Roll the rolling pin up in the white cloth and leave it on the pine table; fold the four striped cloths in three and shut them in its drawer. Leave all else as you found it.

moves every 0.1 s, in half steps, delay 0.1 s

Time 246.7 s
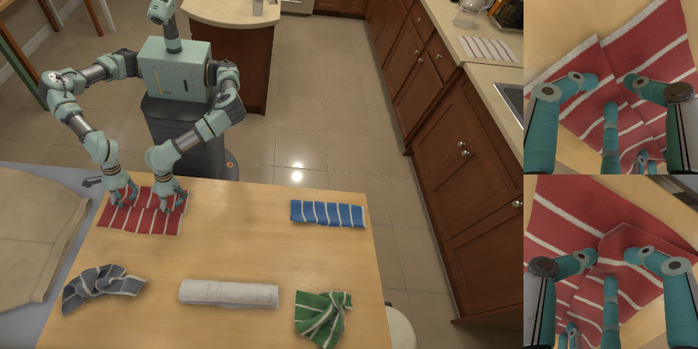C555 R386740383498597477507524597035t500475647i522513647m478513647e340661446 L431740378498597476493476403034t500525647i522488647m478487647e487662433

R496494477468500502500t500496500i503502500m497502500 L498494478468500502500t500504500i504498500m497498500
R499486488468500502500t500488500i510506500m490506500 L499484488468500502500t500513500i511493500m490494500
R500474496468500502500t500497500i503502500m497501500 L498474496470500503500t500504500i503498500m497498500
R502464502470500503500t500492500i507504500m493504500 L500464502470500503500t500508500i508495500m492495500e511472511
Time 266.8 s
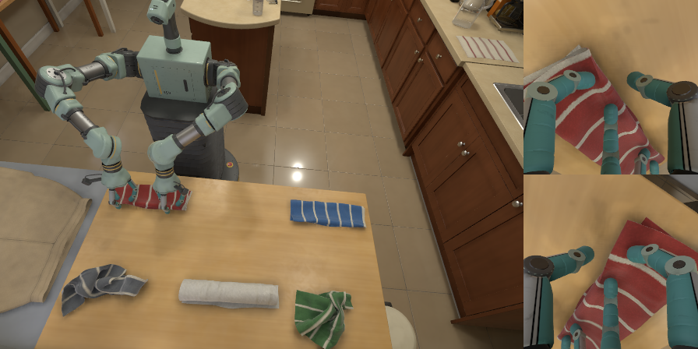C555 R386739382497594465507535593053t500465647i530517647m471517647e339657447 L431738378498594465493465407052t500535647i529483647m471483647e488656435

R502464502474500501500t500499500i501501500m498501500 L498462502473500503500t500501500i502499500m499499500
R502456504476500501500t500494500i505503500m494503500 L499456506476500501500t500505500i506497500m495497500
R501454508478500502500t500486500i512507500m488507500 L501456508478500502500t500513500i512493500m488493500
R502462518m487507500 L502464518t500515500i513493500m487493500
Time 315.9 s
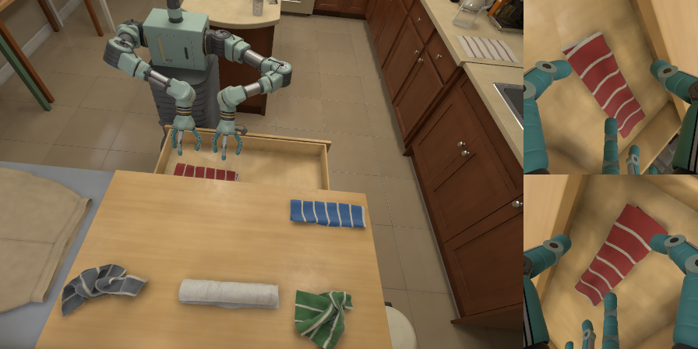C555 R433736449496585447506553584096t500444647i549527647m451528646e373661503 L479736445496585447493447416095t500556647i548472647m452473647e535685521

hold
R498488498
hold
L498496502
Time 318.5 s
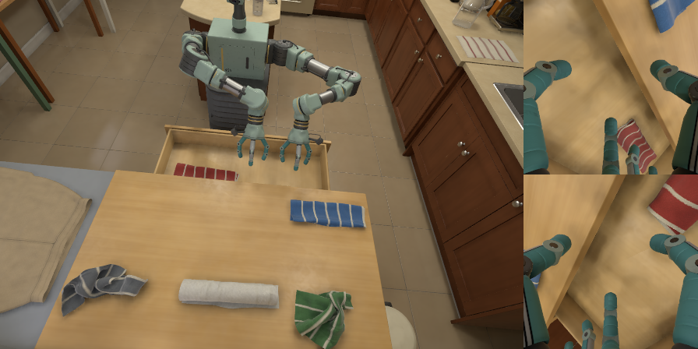C555 R511731434496585447506553584096t500444647i549527647m451528646e447660492 L557731430496585447493447416095t500556647i548472647m452473647e609683509

B506571500
B506570500
B506568500
B505566500
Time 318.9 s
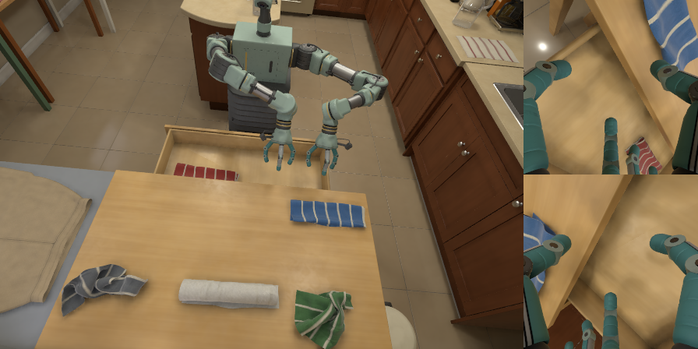C555 R539731429496585447506553584096t500444647i549527647m451528646e476660487 L585731426496585447493447416095t500556647i548472647m452473647e637683504

B505564500
B505561500
B505557500
B504553500
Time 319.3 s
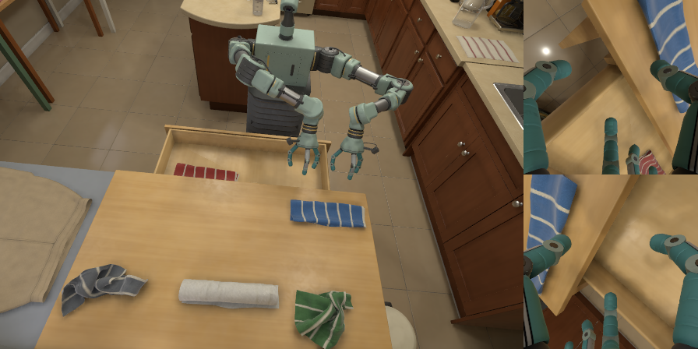C555 R567731425496585447506553584096t500444647i549527647m451528646e507660483 L613731422496585447493447416095t500556647i548472647m452473647e668683499

B504549500
B504544500
B504539500
B503534500
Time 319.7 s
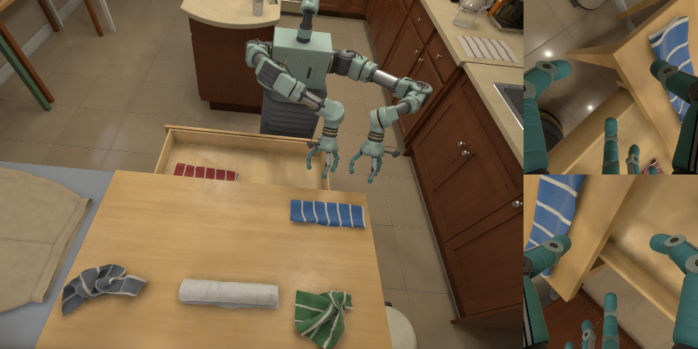C555 R583731422496585447506553584096t500444647i549527647m451528646e521660480 L629731419496585447493447416095t500556647i548472647m452473647e682683497

B502529500
B502523499
B502516500
B501510500
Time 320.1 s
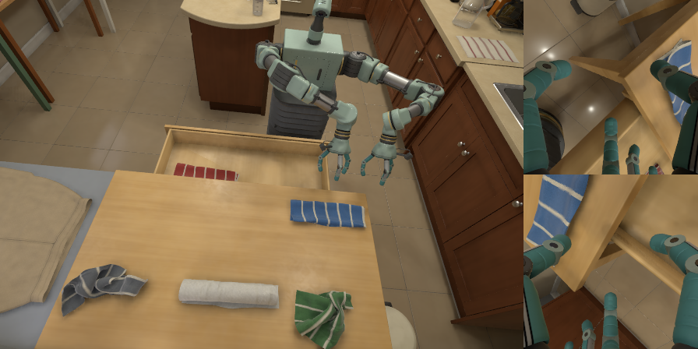C555 R594731421495585447506553584096t500444647i549527647m451528646e533660478 L640731417495585447493447416095t500556647i548472647m452473647e694683495

hold
hold
hold
hold
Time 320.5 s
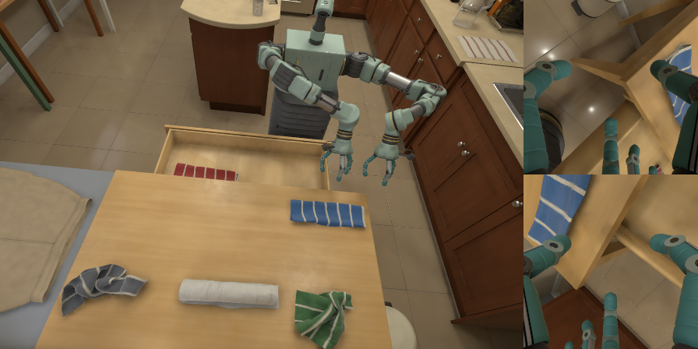C555 R596731420496585447507553584096t500444647i549527647m451528646e535660478 L641730417496585447493447416095t500556647i548472647m452473647e697683494

hold
hold
hold
hold
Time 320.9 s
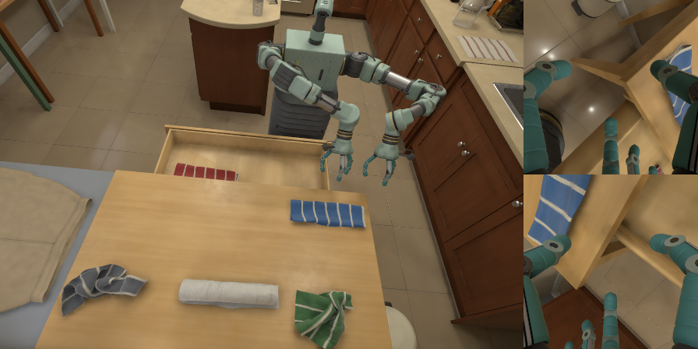C555 R596731420496585447506553584096t500444647i549527647m451528646e536660478 L642731417496585447493447416095t500556647i548472647m452473647e697683495

hold
R489496491 L489496491
R478498477 L478496477498500500500
R461498455498500500500 L461498455
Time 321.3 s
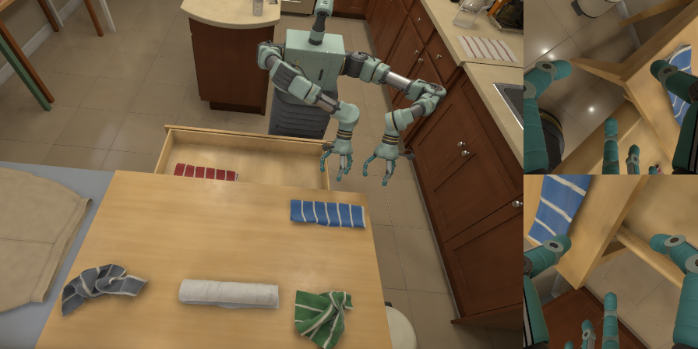C555 R595730420496585447506553584096t500444647i549527647m451528646e536660478 L641731416496585447493447416095t500556647i548472647m452473647e697683494

R446500440 L446498440496500500500
R438498429496500500500 L438498429
R436498426496500500500 L434496426496500500500
R436496426494500499500 L434496426496500500500
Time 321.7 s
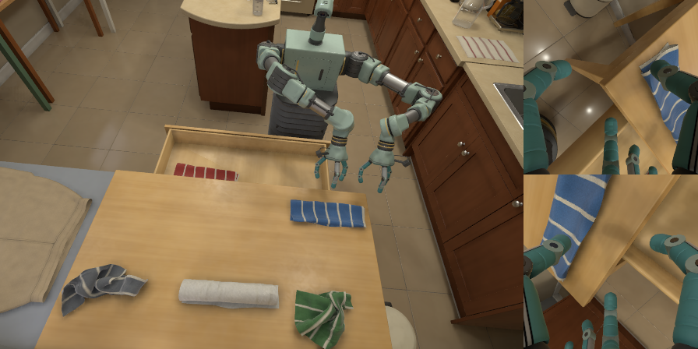C555 R588731410496584446506554584096t500444647i549527647m451528646e532662476 L634731407496584446493446416095t500556647i548472647m452473647e690683487

R436496426 L434496426
R434496426 L434496426496500502500
R434498424496500502500 L434496424494500501500
R434498424496500502500 L434496424
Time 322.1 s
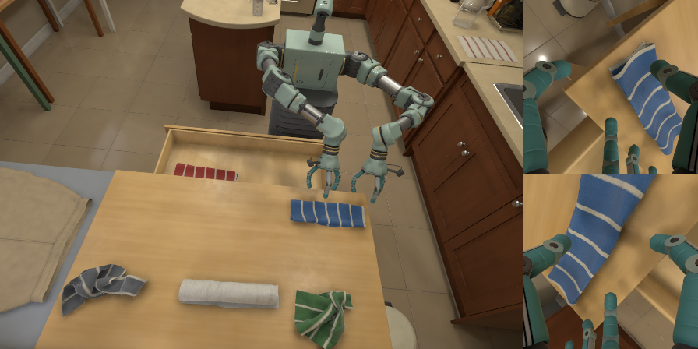C555 R578731398496583445507556583096t500444647i549527647m451528646e527666475 L624731395496583445494445417096t500556647i548472647m452473647e678684478

R436496424 L434496424494500499500
R436496426496500500500 L434496426
R436496428494500499500 L436496428496500500500
R445498437 L442496439496500500500
